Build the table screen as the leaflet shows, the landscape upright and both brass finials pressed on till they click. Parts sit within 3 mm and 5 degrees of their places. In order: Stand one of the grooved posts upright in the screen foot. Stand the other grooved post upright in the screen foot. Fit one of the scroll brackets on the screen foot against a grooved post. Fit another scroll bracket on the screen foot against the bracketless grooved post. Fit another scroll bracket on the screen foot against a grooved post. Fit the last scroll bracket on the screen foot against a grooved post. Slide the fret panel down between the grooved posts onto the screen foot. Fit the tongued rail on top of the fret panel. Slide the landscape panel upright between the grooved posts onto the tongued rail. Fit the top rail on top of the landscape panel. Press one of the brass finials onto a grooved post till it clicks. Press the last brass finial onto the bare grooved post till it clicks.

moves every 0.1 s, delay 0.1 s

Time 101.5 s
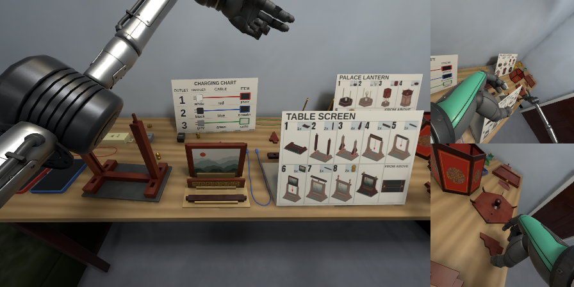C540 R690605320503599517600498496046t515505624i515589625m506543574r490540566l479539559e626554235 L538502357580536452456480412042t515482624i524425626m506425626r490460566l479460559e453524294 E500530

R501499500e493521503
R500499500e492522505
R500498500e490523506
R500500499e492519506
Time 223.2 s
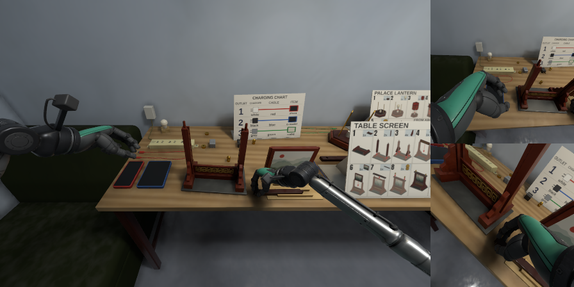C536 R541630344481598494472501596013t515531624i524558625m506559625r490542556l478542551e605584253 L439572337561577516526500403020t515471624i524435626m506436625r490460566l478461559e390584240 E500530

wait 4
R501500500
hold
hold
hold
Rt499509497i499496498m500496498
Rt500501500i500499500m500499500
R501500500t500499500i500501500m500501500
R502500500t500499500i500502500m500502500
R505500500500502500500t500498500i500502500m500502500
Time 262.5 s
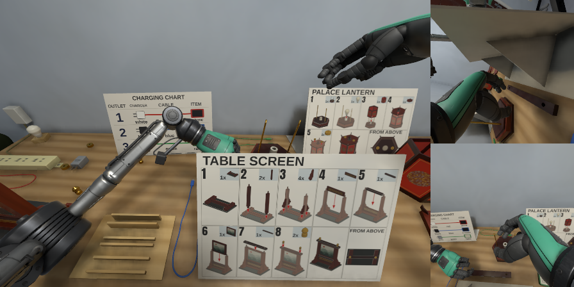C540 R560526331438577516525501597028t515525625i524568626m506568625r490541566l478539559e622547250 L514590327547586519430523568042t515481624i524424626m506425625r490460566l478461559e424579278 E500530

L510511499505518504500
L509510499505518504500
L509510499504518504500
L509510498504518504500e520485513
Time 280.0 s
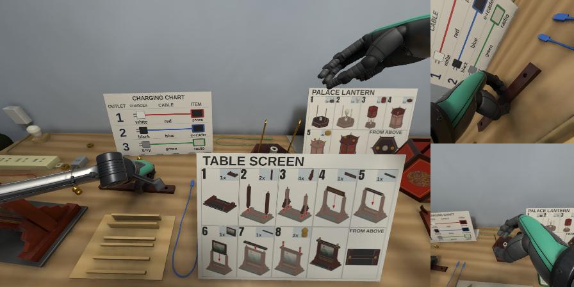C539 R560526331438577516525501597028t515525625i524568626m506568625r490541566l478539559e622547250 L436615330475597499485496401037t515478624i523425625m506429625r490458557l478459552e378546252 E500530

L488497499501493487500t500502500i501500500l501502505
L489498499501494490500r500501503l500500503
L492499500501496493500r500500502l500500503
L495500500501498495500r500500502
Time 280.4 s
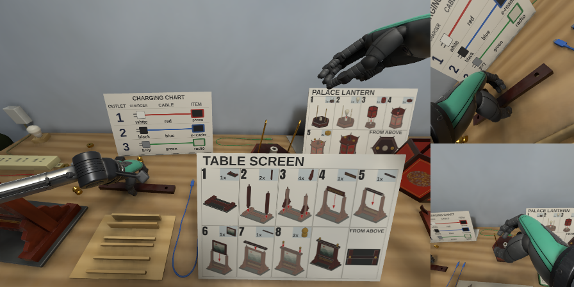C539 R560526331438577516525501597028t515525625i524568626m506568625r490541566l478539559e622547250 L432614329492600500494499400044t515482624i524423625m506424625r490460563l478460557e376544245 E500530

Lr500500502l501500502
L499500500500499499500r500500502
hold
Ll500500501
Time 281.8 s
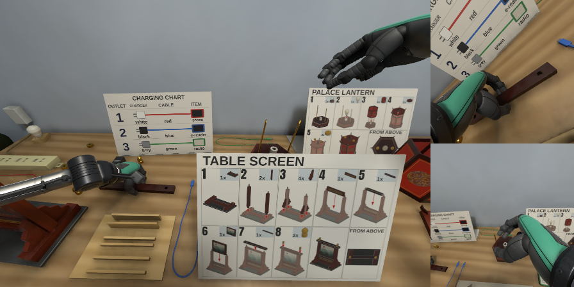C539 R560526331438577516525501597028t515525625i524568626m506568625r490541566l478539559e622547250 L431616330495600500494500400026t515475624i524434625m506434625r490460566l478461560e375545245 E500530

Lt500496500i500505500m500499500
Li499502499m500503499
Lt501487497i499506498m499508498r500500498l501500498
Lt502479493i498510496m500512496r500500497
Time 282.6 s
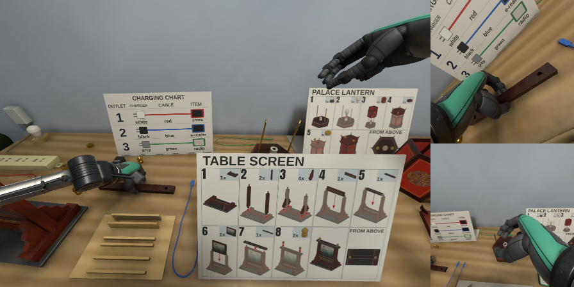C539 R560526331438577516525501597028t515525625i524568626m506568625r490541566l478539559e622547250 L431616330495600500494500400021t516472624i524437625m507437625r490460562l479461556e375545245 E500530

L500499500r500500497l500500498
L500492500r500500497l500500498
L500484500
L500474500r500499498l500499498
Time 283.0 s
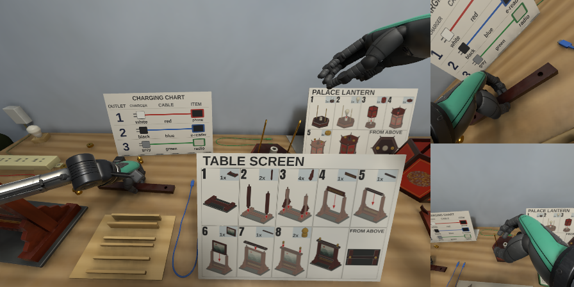C539 R560526331438577516525501597028t515525625i524568626m506568625r490541566l478539559e622547250 L431613330495600500494500400021t516472624i524437625m507437625r490460559l479460553e375544244 E500530

L500465500500501501500
L500456500
L500451500r500499499l500499499
L500449500
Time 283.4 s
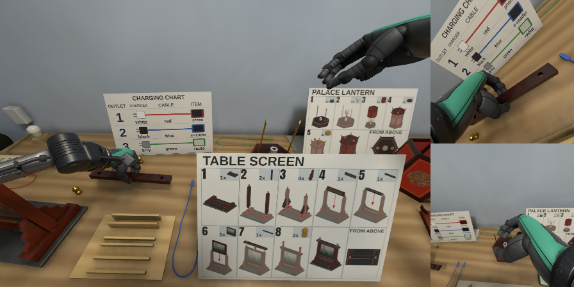C539 R560526331438577516525501597028t515525625i524568626m506568625r490541566l478539559e622547250 L431596330494600501494500400021t516472624i524437625m507437625r490459558l479459552e374541242 E500530

L500448500e500487501
L501448500r499499499l500499499
L501448500
L500448500499500500500
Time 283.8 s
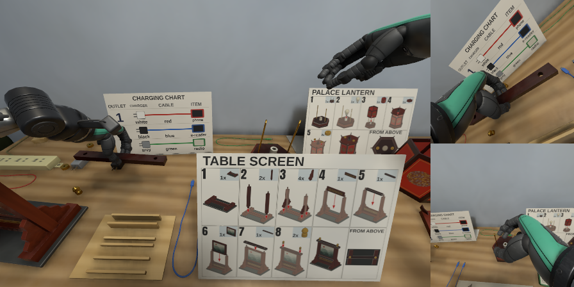C539 R560526331438577516525501597028t515525625i524568626m506568625r490541566l478539559e622547250 L431574330495600501494500400021t516472624i524437625m507437625r490458556l478458551e374536242 E500530

L500448501
L500448501
L500448500
L500448500e506484515
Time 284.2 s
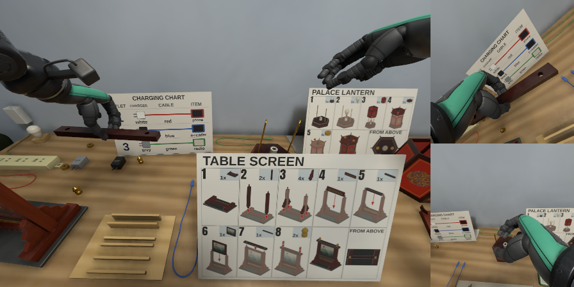C539 R560526331438577516525501597028t515525625i524568626m506568625r490541566l478539559e622547250 L431551330495600500494500400021t516472624i524437625m507437625r490458556l478458551e376532247 E500530

L501450500
L501456500
L500464500
L500473500
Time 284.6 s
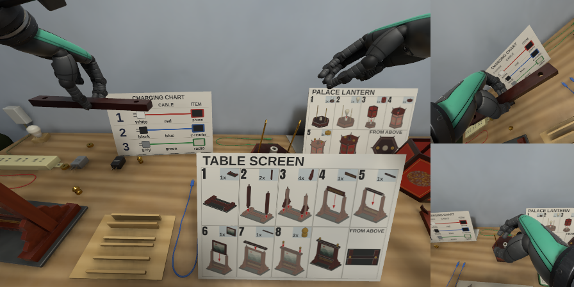C540 R560526331438577516525501597028t515525625i524568626m506568625r490541566l478539559e622547250 L431532330495600500494499400021t516472624i524437625m507437625r490458556l478458551e379526253 E500530

L500481500
L500491500
hold
L500499500
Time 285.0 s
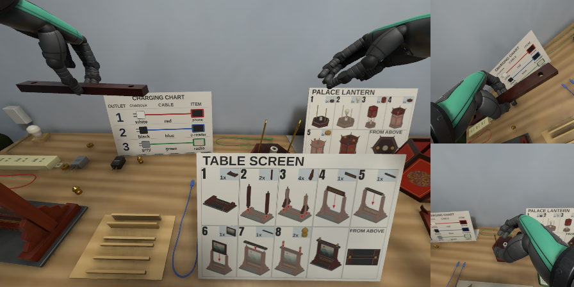C540 R560526331438577516525501597028t515525625i524568626m506568625r490541566l478539559e622547250 L431528330495600500494499400021t516472624i524437625m507437625r490458556l478458551e381524255 E500530

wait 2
B499503500
B498508500
B497513500
Li499511497r500499499 B496519500
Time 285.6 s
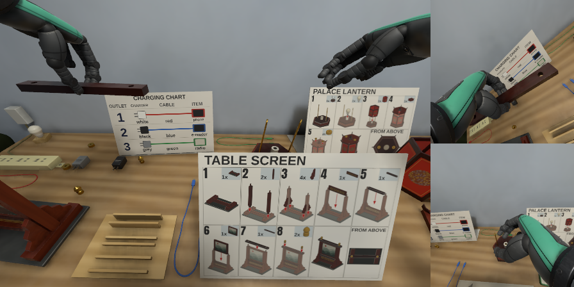C540 R560526331438577516525501597028t515525625i524568626m506568625r490541566l478539559e623547250 L431527330494600500494499400021t516472624i524437625m507437625r490458556l478458551e381524255 E500530

B494525500
B493530500
B491534500
B490538500
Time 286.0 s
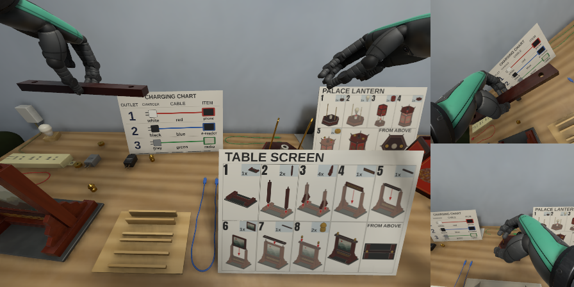C540 R560526331438577516525501597028t515525625i524568626m506568625r490541566l478539559e622547250 L431527330495600500494499400021t516472624i525437625m507437625r490457556l478458551e380524255 E500530

B490542500
B489547500
B488550499
B487552499
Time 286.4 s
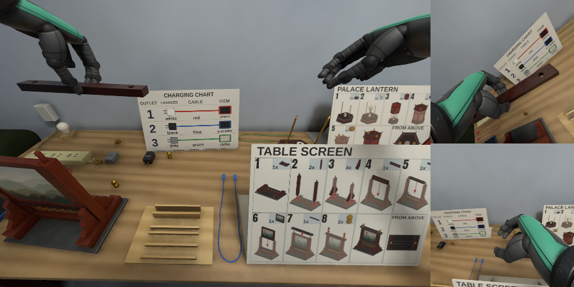C540 R560526331438577516525501597028t515525625i524568626m506568625r490541566l478539559e625547251 L431528330495600500494499400021t516472624i525437625m507437625r490457556l478458551e383524255 E500530

B487554500
B486556500
B486557500
B486558500
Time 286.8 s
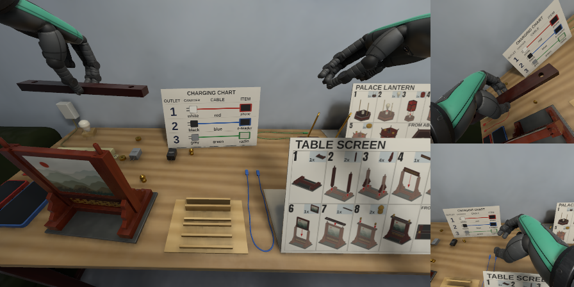C540 R560526331438577516525501597028t515525625i524568626m506568625r490541566l478539559e622547250 L431528330495600500494499400021t516472624i525437625m507437625r490457556l478458551e380524255 E500530

B486557500
B486556500
Lt503476491m498512495 B487555500
B487553500
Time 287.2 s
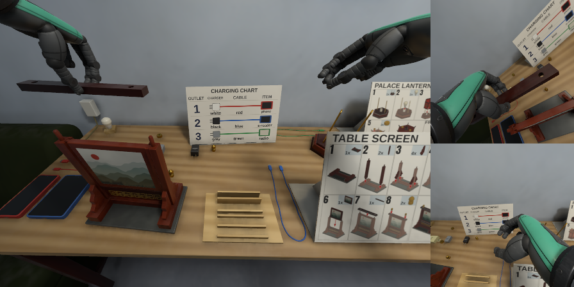C539 R560526331438577516525501597028t515525625i524568626m506568625r490541566l478539559e622547250 L431527330495600500494499400021t516472624i525437625m507437625r490457556l478458551e381524255 E500530

B488550500
B489547500
B489544499
B490540499
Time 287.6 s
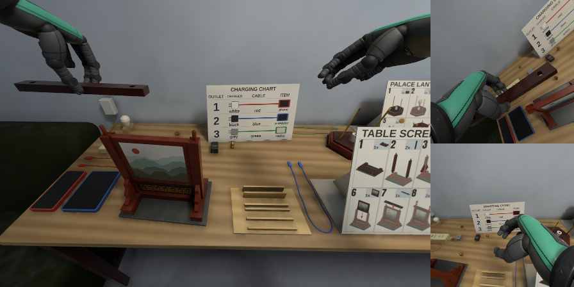C540 R560526331438577516525501597028t515525625i524568626m506568625r490541566l478539559e623547250 L431528330495600500494499400021t516472624i525437626m506437625r490457556l478458551e381524255 E500530

B491536500
Lt502477493i497512496m500512496 B492531500
B494526500
B495521500
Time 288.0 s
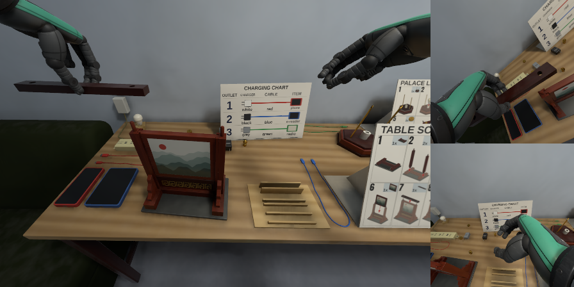C539 R560525331438577516525500597028t515525625i524568626m506568625r490541566l478539559e623547250 L431528330495600500494500400021t516472624i524437626m506437626r490457556l478458551e381524255 E500530

B496515500
B498509500
hold
hold
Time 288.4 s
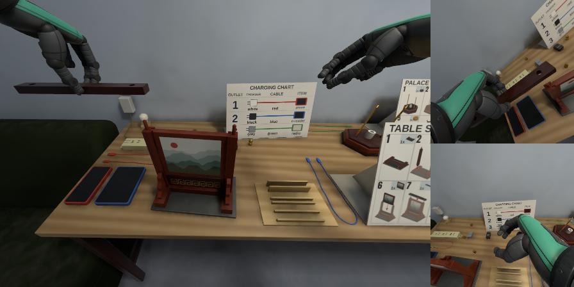C539 R560525331438577516525501597028t515525625i524568626m506568625r490541566l478539559e623547250 L431528330495600500494500400021t516472624i523437626m506437626r490457556l478458551e381524255 E500530

hold
hold
hold
L506500499t501476492
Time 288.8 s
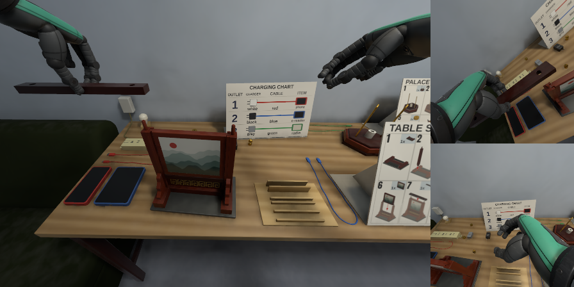C539 R560526331438577516525501597028t515525625i524568626m506568625r490541566l478539559e622547250 L431528330495600500494499400021t516472624i523437626m506437626r490457556l478458551e381524255 E500530

L515502498
L524503498500501500500
L531504497
L538505496500502500500
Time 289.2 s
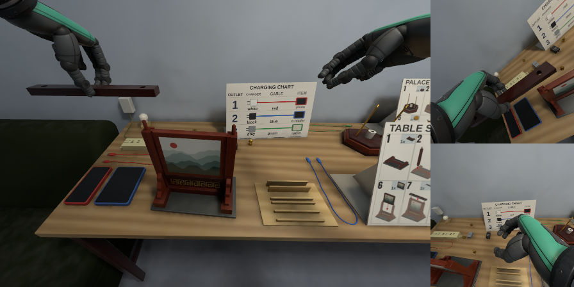C540 R560526331438577516525501597028t515525625i524568626m506568625r490541566l478539559e622547250 L441529329495600500493500400021t516472624i523437626m506437626r490457556l478458551e383523259 E500530

L543506495
L546507495501502500500e517491520
L547507496501502500500
L547506495
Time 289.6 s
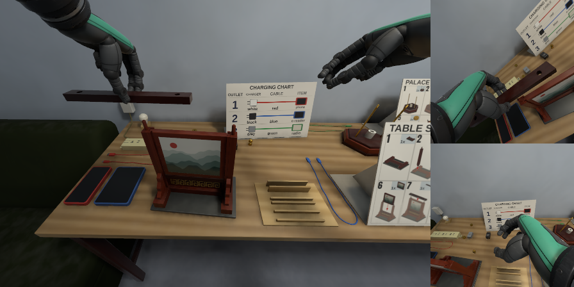C539 R560526331438577516525501597028t515525625i524568626m506568625r490541566l478539559e622547250 L460532328494600501490501400021t516472624i523437626m506437626r490457556l478458551e390520268 E500530

L546506495500502499500
L545508496
L543510496500502500500
L533513496e519497514
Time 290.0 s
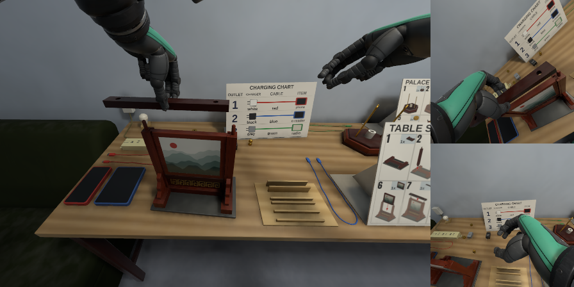C539 R560526331438577516525501597028t515525625i524568626m506568625r490541566l478539559e622547250 L479536326494600501488500401021t516472624i523437626m506437626r490457556l478458551e402518278 E500530

L519514498t500476492i499512496m500512495e509500507
L508511499501500499500
L502506499
L499503499
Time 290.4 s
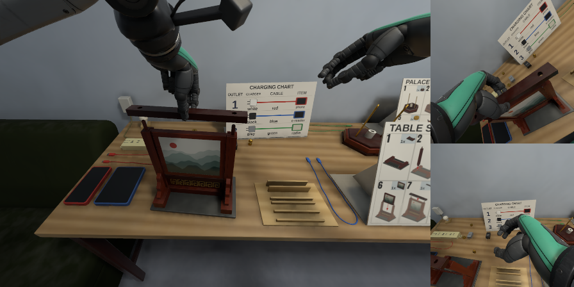C540 R560525331438577516525501597028t515525625i524568626m506568625r490541566l478539559e622547250 L485540325495600502488501401021t515472624i524437625m507437626r490457556l478458551e404518280 E500530

L499501500
L500501500
hold
hold
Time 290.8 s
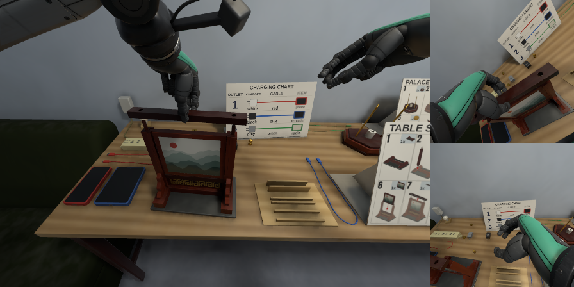C540 R560525331438577516525501597028t515525625i524568626m506568625r490541566l478539559e622547250 L485541326495600502488501401021t515472624i524437625m507437626r490457556l478458551e404518280 E500530

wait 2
L500500500501498501500
L501502500502496501500
L502503499502496501500
L501502500502497501500
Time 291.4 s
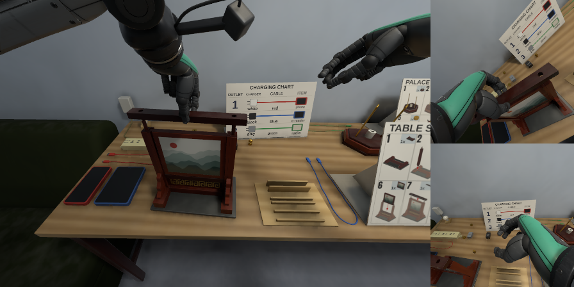C540 R560526331438577516525501597028t515525625i524568626m506568625r490541566l478539559e622547250 L485542326494600504492503400021t515472624i524437625m507437626r490457556l478458551e405518280 E500530

L500501500501498501500
hold
hold
Lt502476492m499513494
hold
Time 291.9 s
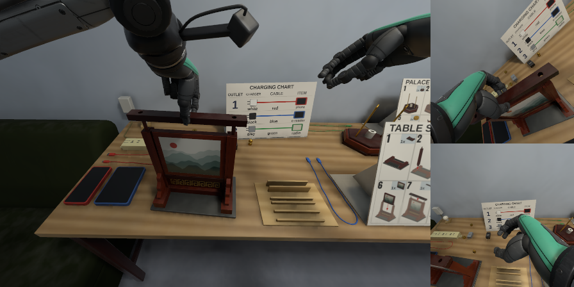C540 R560525331438577516525501597028t515525625i524568626m506568625r490541566l478539559e622547250 L485543326493600505493504400021t515472624i524437625m507437626r490457556l478458551e405518281 E500530

hold
hold
L501499500500499500500
hold
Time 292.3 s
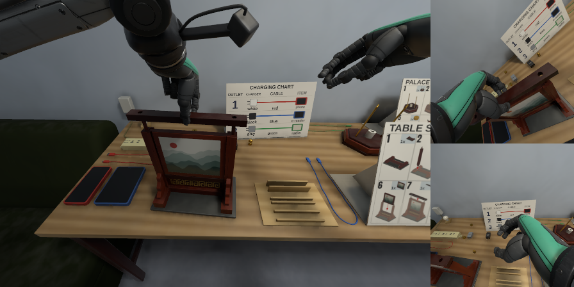C540 R560525331438577516525501597028t515525625i524568626m506568625r490541566l478539559e622547250 L485542326493600504494504400021t515472624i524437625m506437626r490457556l478458551e406518281 E500530

L501500500
L500501500
L500503500
L500503499
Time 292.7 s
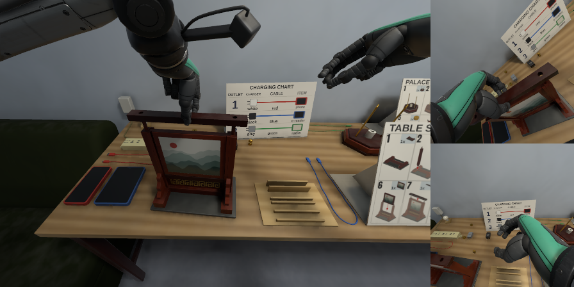C540 R560525331438577516525501597028t515525625i524568626m506568625r490541566l478539559e622547250 L485543326493600504494504400021t515472624i524437625m506437626r490457556l478458551e406518281 E500530

L500504499
L500504500
L500505500
L499504500
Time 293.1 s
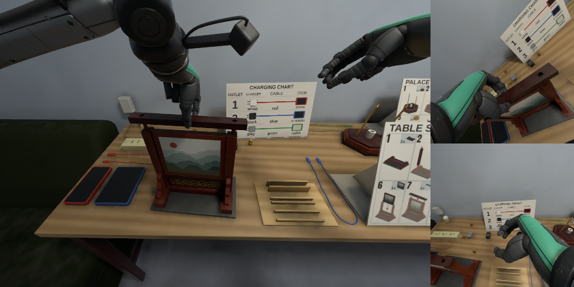C540 R560525331438577516525501597028t515525625i524568626m506568625r490541566l478539559e622547250 L485546326493600504494504400021t515472624i524437625m506437626r490457556l478458551e405519281 E500530

L499503499
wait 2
L500499500
hold
L500502500
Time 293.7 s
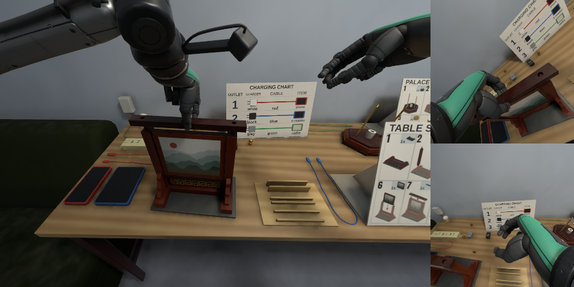C540 R560526331438577516525501597028t515525625i524568626m506568625r490541566l478539559e622547250 L485546326493600505494504400021t515472624i524437625m506437626r490457556l478458551e405519281 E500530

L500506499
L500508499
L500507500500501499500
L500505500t503476492
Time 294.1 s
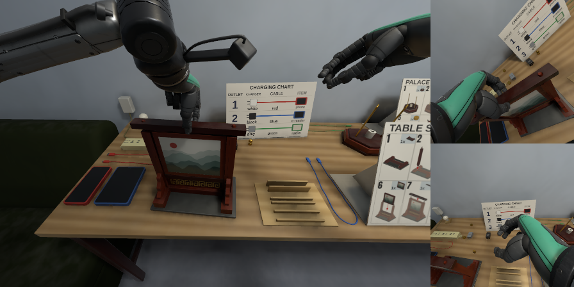C540 R560526331438577516525501597028t515525625i524568626m506568625r490541566l478539559e622547250 L485549326493600504493504400021t515472624i524437625m506437626r490457556l478458551e404521281 E500530

hold
L500500499
hold
hold
L500500500
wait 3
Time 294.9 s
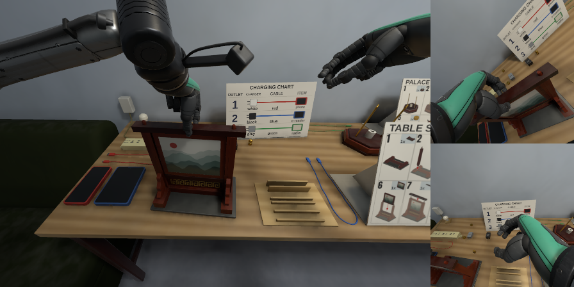C540 R560526331438577516525501597028t515525625i524568626m506568625r490541566l478539559e622547250 L485550326494600504493504400021t516472624i524437625m506437626r490457556l478458551e404522281 E500530

R500500500t500496500i500505500m500505500 Lt501488497i499506498m499507497
Rt500491500i500509500m500509500 L500498499t501500500i500501500m500501500
R499501501t500492500 L500497499t500501500i500499500m500499500
R499503502500500499500 L500495500t500501500i500498500m500498500
R498508506500499498500 L500488500t500501500i500497500m500498500
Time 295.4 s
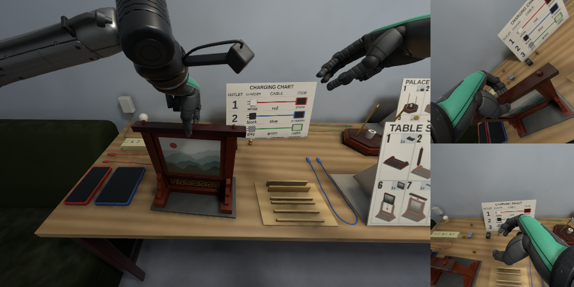C540 R559526331439577515525501597045t515517625i524577626m506577625r490541566l478539559e622547251 L485549326494600505493504400025t516475625i524435626m506435626r490457556l478458551e404521281 E500530

R497513512500499496500 L499480500500499498500t500502500i500497500m500497500e501490498
R494524521499498493500 L494475502500497493500t500507500i500492500m500492500r500501504l500502503
R491532528499497491500 L486474505500495487500t500505500r500501503l500501503
R489536532499497490500 L482478507501494483500r500502507l501502506
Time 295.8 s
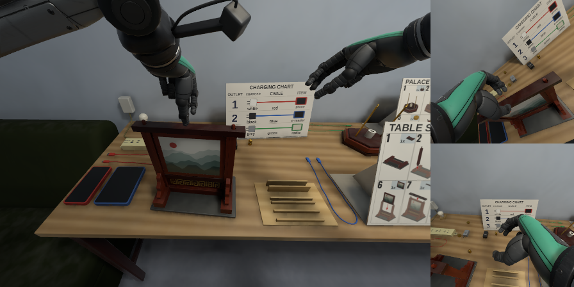C540 R557536339445583512522500598045t515517625i524577626m506577625r490541566l478539559e619550256 L483539327504600505498505400037t516480625i524428626m506428626r490458558l478459553e401519278 E500530

R489537533499497490500 L480484507501493483500r500501504l501501503
R490537532499497490500 L481487506501493483500
R491538532500497490500 L482487507501493483500t499500500m500500499r500500502l500500502
R491538532500497490500 L482487507501493482500r500500502
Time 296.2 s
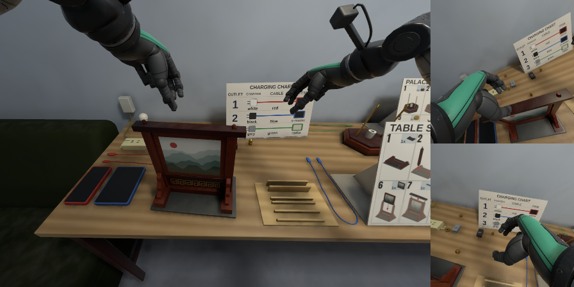C540 R553553353458590508516499599045t515517625i524577626m506577625r490541566l478539559e612555265 L476533330528596508509506401039t515480625i524427626m506427626r490459563l478460556e392524271 E500530

R490538532499497489500 L482487506500493482500r500500502
R489537532499497489500 L481487506501493483500r500500502l500500502
R490537532500497490500 L482488506501494483500e484507479
R491538532500497490500 L485490505501495485500e487505481
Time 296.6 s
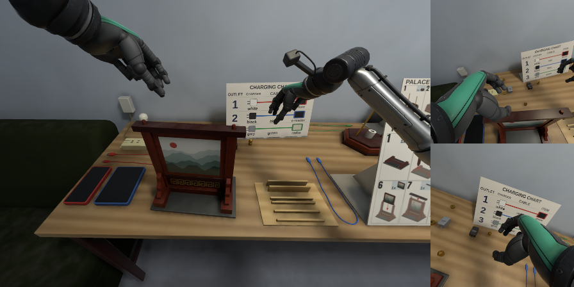C540 R549572368473596504510499599045t515517625i524577626m506577625r490541566l478539559e603558274 L468527333553583514521502402039t515480625i524427626m506427625r490459565l478460559e384528262 E500530

R490538532500497490500 L488491504501495488500r500500501l501501501e490504485
R490538533500497490500 L491494503500496491500
R490539533500497490500 L494496503500498494500
R490537533500497490500 L497497502500499497500
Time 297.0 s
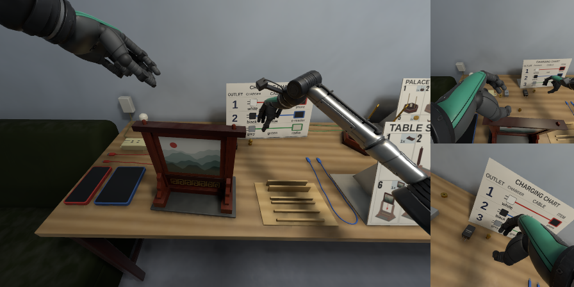C540 R545586380486599501505500600046t515517625i524577626m506577625r490541566l478539559e591560282 L465524334562577517526500403039t515480625i524427626m506427625r490460566l479461560e381529257 E500530

R491537531500498490500
R493529526500498491500
R495521519500498493500
R497513512
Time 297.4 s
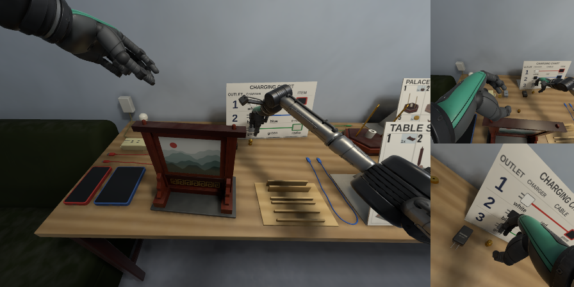C540 R542600390499600499501501600046t515517625i524577626m506577625r490541566l478539559e577559289 L465524335562576517526500403039t515480625i524427626m506427625r490460566l479461560e381529257 E500530

R499507506501500498500
R500503503
hold
hold
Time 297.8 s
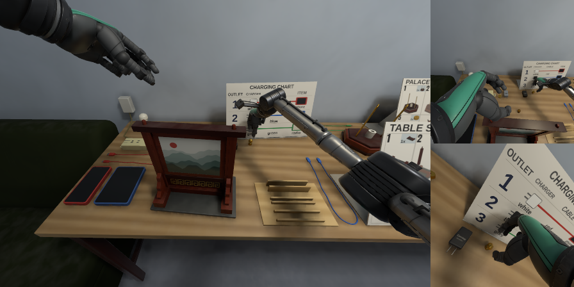C540 R542602392501600500501500600046t515517625i524577626m506577625r490541566l478539559e575559289 L465524335562576517526500403039t515480625i524427626m506427625r490460566l479461560e381529257 E500530

hold
R500500500
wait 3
R499507499t500507500i500494500m500495500
R499515497e502504498
R500523497t500507500i500494500m500495500e501506498
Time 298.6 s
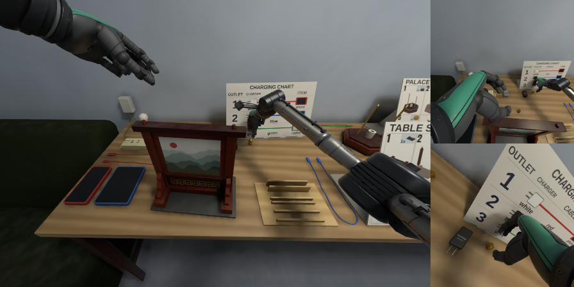C540 R542605392501600500501500600037t515521625i524573626m506573625r490541566l478539559e575560289 L465524335562576517526500403039t515480625i524427626m506427625r490460566l479461560e381529257 E500530

R500525498499500500500t500505500i500493500m500495500
R500522499t500505500i500493500m500495500
R499515499t500505500i500493500m500495500
R500509500t500505500i500493500m500495500
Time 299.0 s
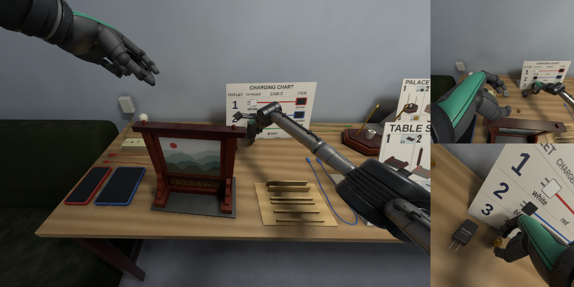C540 R542615391501600498501502600024t515527625i524565626m506568625r490541566l478539559e574563288 L465524335562576517526500403039t515480625i524427626m506427625r490460566l479461560e381529257 E500530

R500505500t500505500i500493500m500495500
Rt500505500i500493500m500495500
Rt500505500i500493500m500495500
Ri500492499m500495500
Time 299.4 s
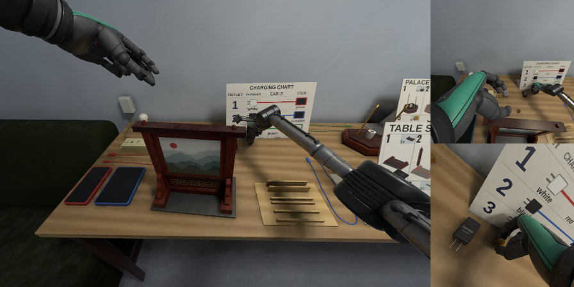C539 R542616391501600499501501600013t515532625i524558626m506562626r490541566l478539559e573563288 L465524335562576517526500403039t515480625i524427626m506427625r490460566l479461560e381529257 E500530

Rt500503499i500496499m500499500
Rt501509497i499496498m500498498r500500499
Rt502515495i498495497m500496497r500500497l501500498
Rt502517495i498493497m499493497
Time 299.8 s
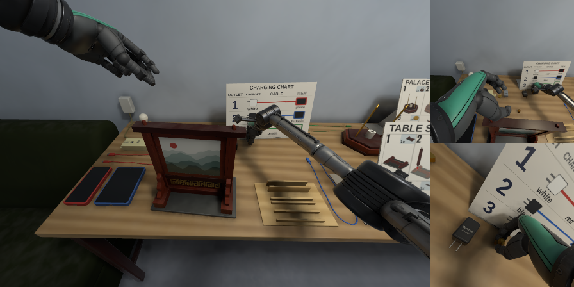C539 R542616391501600499501501600009t515534624i524555626m506561625r490541565l478539559e573563288 L465524335562576517526500403039t515480625i524427626m506427625r490460566l479461560e381529257 E500530

Ri498493497r500500497l501501497
Rt501513496r500500497
Rm500493497l500500498
Rr500500497l500500498
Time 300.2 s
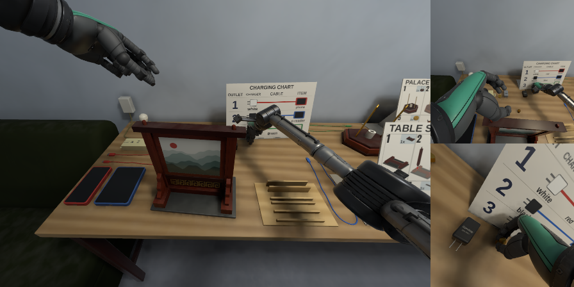C539 R542616391501600499501501600006t515536624i524554625m506560625r490541561l479540556e573563288 L465524335562576517526500403039t515480625i524427626m506427625r490460566l479461560e381529257 E500530

hold
R500498500r500500497l500501498
R500492499
R499483498t501512496r499501498l500501498
